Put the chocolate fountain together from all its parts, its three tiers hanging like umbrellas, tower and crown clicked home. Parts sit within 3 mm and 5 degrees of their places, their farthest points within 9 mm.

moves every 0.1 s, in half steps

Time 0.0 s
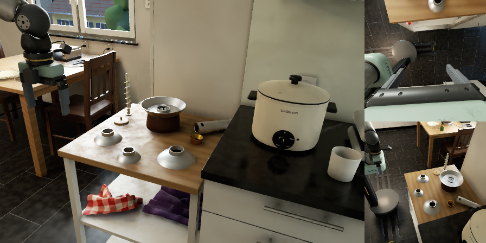C525 R410580430500600500593500463110e327488443

hold
B500497500
B500489500
B500479500
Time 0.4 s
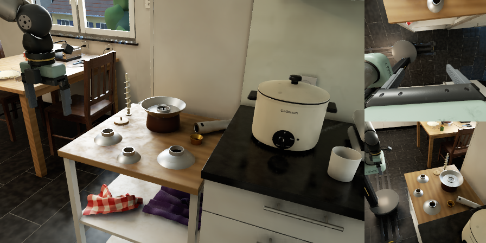C525 R412580429500600500593500463110e328488442

B500468500
B500458500
B500450500
B500443500
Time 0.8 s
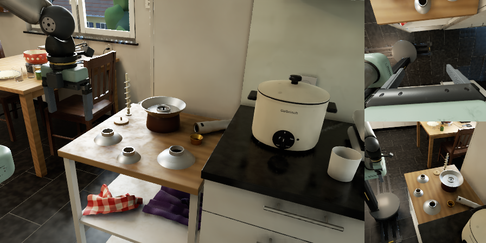C525 R430580422500600500593500463110e344488436

B500439500
B500436499
B500434499
B501434500
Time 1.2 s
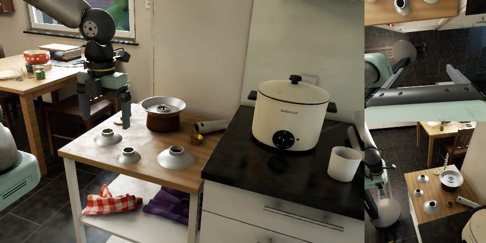C525 R457580411500600500593500463110e370488426

B501436500
B500440500
B500445500
B500452500
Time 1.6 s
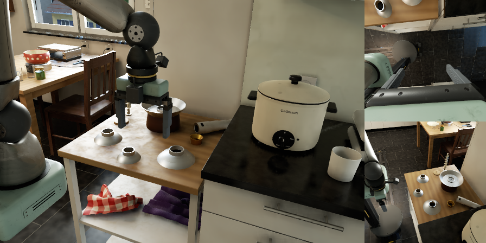C525 R481580402500600500593500463110e395488416

B500460500
B500469500
B500480500
B500491500
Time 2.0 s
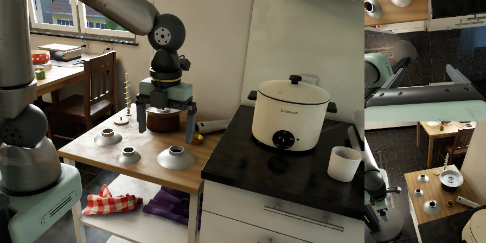C525 R492580397500600500593500463110e409488411

hold
hold
hold
hold
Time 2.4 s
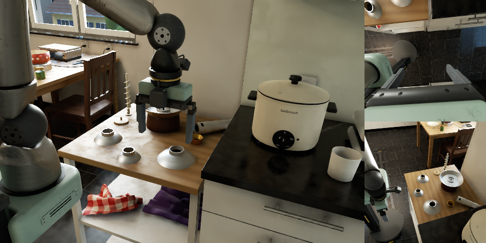C525 R492580397500600500593500463110e409488411

R497500514500498500460
R491502531502494499460
R485504552504492499460
R481504570504490499468
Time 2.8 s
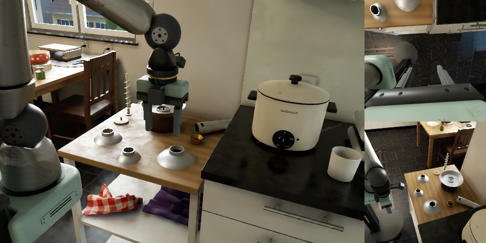C525 R490580406500600502594500467046e406488411

R476504591507486498500
R468506606509482498500
R467506613509482498500
R466508615509482498500
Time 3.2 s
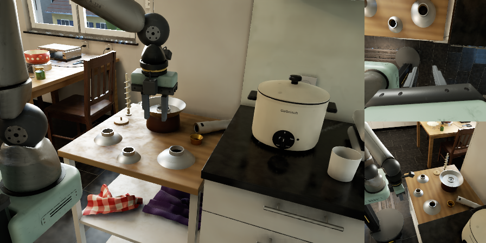C525 R483582429502600508598500480038e400487411

R466508615509482498500
R467506613510482500500
R468506616510480500500
R466506615510480500500
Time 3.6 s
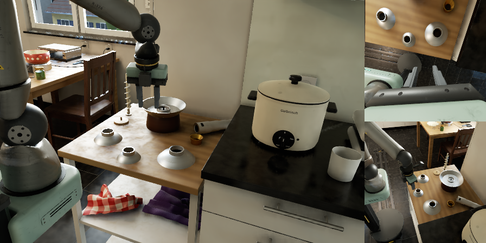C525 R476583454501599514600500494038e400487412

R466506615510482500500
R467506613510482500500
R468506616510482500500
R468506616510482500500
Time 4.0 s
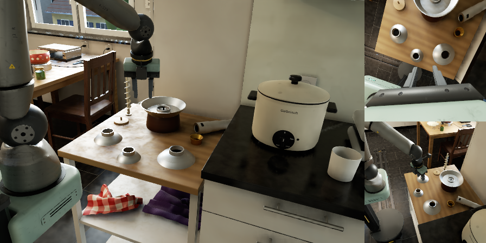C525 R468585480498598521600500508038e405488416

R466506615510482500500
R464506615508482500500
R466506615510482500500
R466506615510482502500
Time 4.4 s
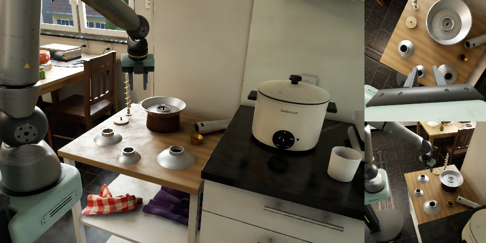C525 R460586505494596527598500522038e413489424

R467506613510482502500
R466506615510480502500
R466506615510480502500e550524555
R467506613510482502500
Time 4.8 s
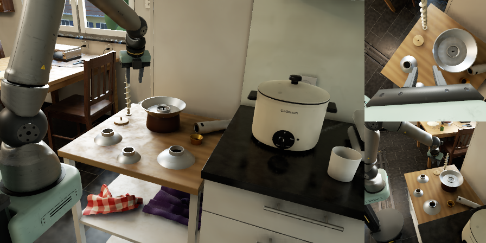C525 R453587530488594531593500536038e423493436

R467506611509482504500
R464506615509482504500
R466506615509482504500
R467506613509482504500
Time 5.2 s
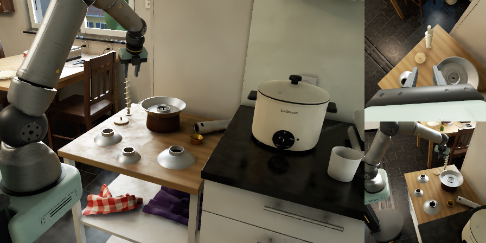C525 R445589555480592535587501549038e432502451

R467506611507482504500
R466506609507484504500
R469506593507486504500
R477504577507488504500
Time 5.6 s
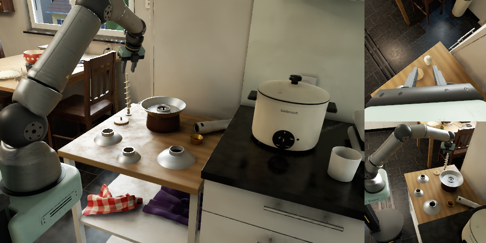C525 R438590577473589536581501559038e436514468

R484502556506490501500
R489502538504494501500
R493500519
hold
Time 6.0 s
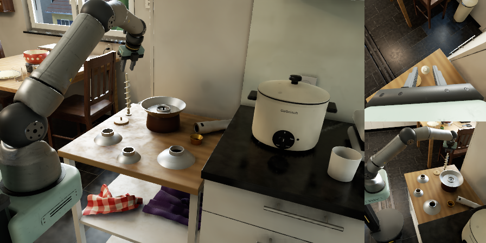C525 R436590584471588537579500562038e436521475

hold
hold
R498508501
R495516503
R495528505
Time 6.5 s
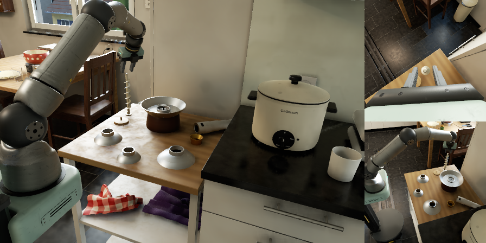C525 R435593585471588537579500562038e436522476

R495532505
R495528503
R498520501
R500510502
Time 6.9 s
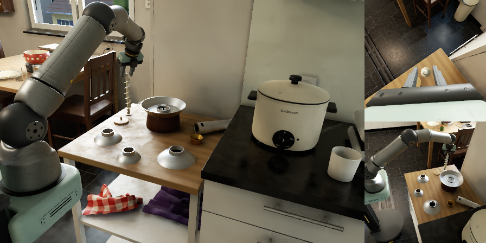C525 R434598585471588537579500562038e437523477

R500504500
hold
R500500500500500500462
R500500500
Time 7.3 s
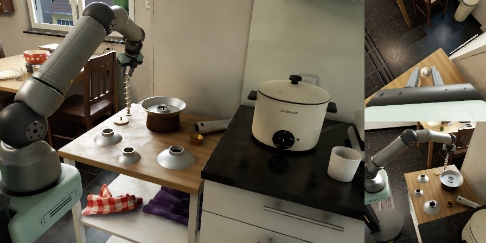C525 R434598585471588537579500562014e437524477

hold
hold
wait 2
R500486500
R500470500
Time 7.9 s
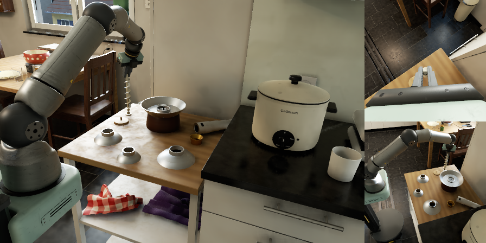C525 R434597585471588537579500562010e437523477

R500444500
R502422499
R510400494
R522392487500504500500
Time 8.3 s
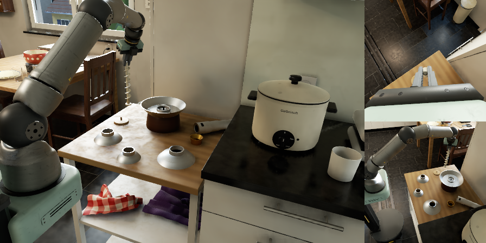C525 R435581585471588537579500562010e435520475

R543400473500508500500
R563416460500510500500
R583442448500514500500
R595466439500516500500
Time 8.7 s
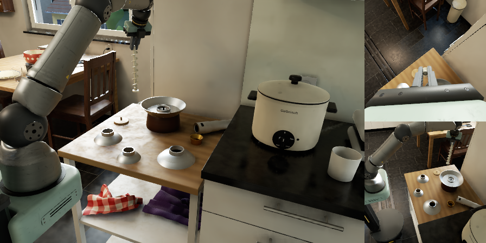C525 R448563576474588539583500555010e436514467

R600484434500518500500
R600494434500518500500
R593504438500516500500
R585512446500512500500
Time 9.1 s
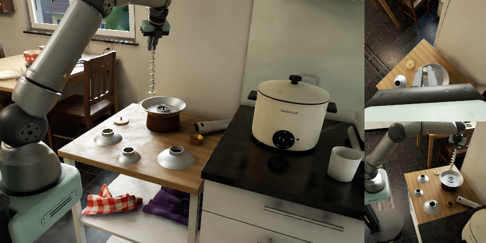C525 R470561562479588543590500544010e441509456

R566524458500508500500
R546536470498506500500
R527534482
R517528490
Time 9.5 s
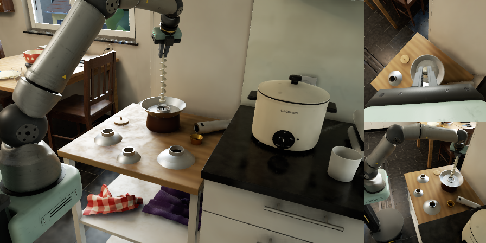C525 R481567555482588543592500540010e445509453

R507514496
R502504499
hold
hold
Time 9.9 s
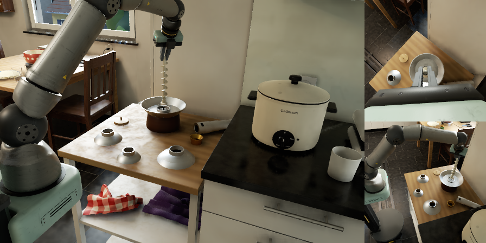C525 R482569554482588543592500540010e446509452

R498508501
R498516501
R498518501
R500518500
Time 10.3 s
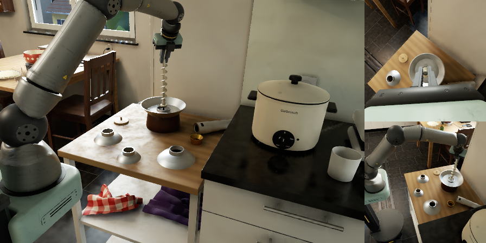C525 R481572555482588543592500540010e446509453

R500518500
R500520500
R500520500
R500518500
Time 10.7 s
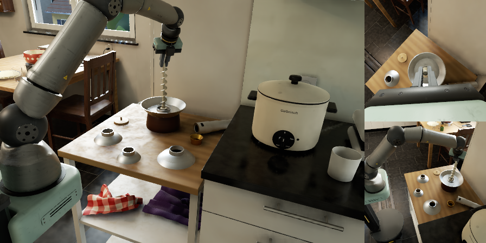C525 R481577555482588543592500540010e446510453

R500512500
hold
hold
hold
R500502500500500500527
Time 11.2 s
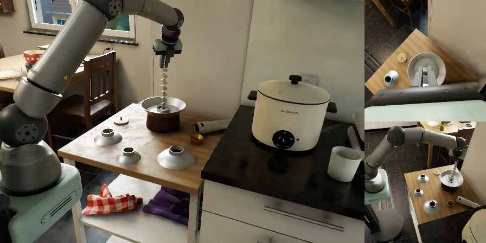C525 R481577555482588543592500540010e447510453

hold
hold
hold
hold
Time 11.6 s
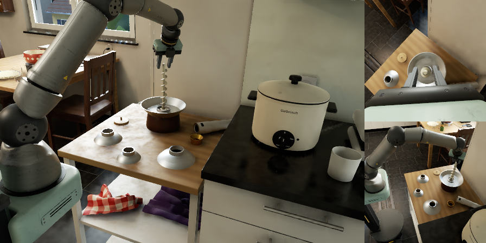C525 R481578555482588543592500540037e447510453

hold
hold
hold
hold
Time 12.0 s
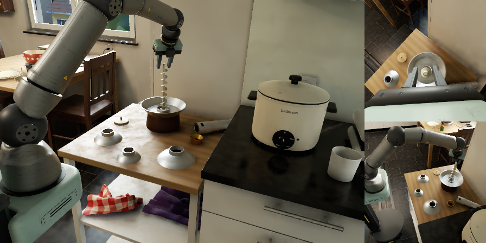C525 R481578555482588543592500540037e447510453

hold
hold
R501490496
R505478489500500500537
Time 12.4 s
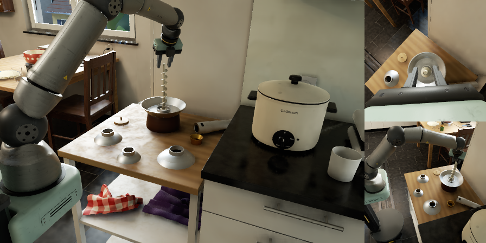C525 R481576554482588543592500540037e446510452

R510460476500504500500
R517452463498508501500
R522464444493520502500
R529484429489534502500
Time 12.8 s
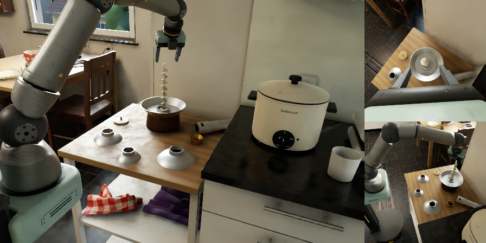C525 R486568544486590542596502529074e444505447

R533498415485546504500
R541508413482554506500
R552524430484554508500
R556538456486550509500
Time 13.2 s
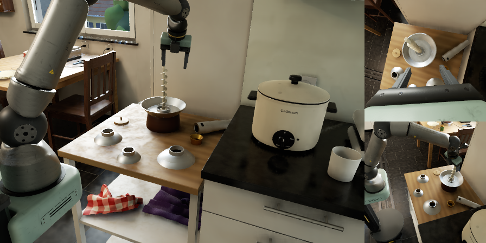C525 R495571528496594535599508489074e438500441

R563558484485548511500
R570570509487548511500
R574580524489548512500
R577584529491548512500
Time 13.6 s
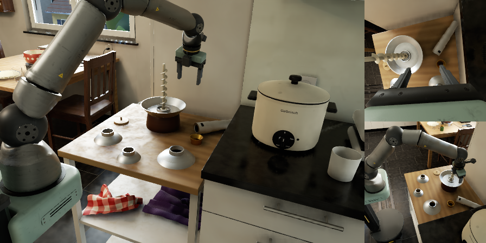C525 R511587530498596526587514454074e447509450

R577584531491546512500
R577584531493546513500
R577584531495548513500
R575584528497546514500
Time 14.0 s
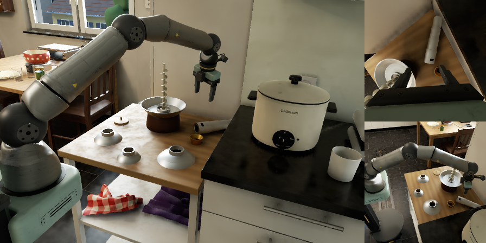C525 R528605536497598522564519425074e461530464

R565590528499540512500
R554596523500534510500
R537590515501522506500
R520580509501512502500
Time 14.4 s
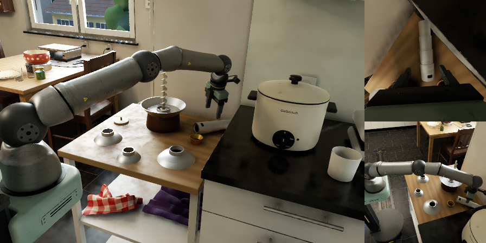C525 R538626541494597522545522413074e471557471

R509554504
R503534503
R500516500
R500504500500500500500
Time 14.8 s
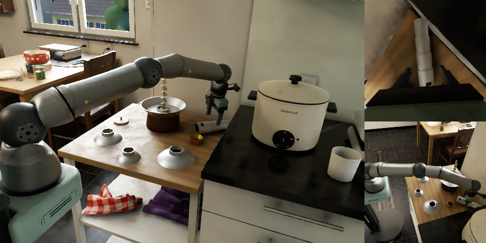C525 R539632541495597522544522413074e472562471

hold
hold
R500506502
R499516506
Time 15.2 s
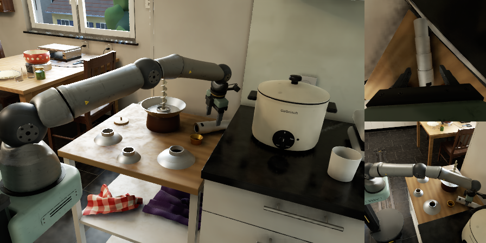C525 R539633541495597522543522413074e472563471

R496532509
R496542509
R496540507
R496532507
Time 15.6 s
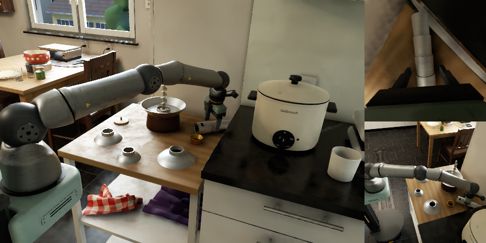C525 R538641543494597522543522413074e473568473

R497524505
R499518504
R500510502
hold
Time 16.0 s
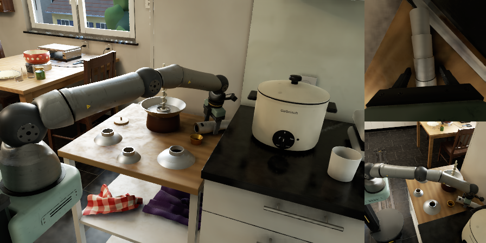C525 R537645544495597522543522413074e473571473

hold
R500500500500500500460
R500500500500500500460
R500500500500500500476
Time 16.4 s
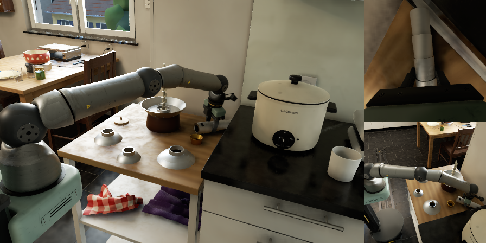C525 R537645544495597522543522413048e472571473

hold
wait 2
R494490499500496500500
R486474497500494500500
R481446493503492495500
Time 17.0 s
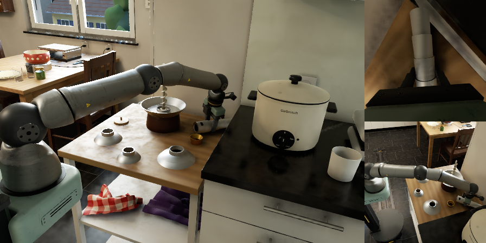C525 R536642544494597522546522414048e472567473

R480420491505494487500
R484396488510498476500
R486384488515502464500
R478380499519500453500
